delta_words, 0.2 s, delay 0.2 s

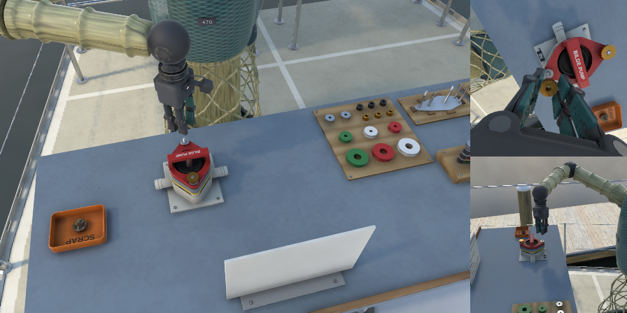R -137 701 667, -1 100 0, -43 0 -90, 25. Base. Camera 879, 0 78 62, 100 0 0

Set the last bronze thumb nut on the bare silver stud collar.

R right 1 down 28 tipright 1 close 24 B500500500
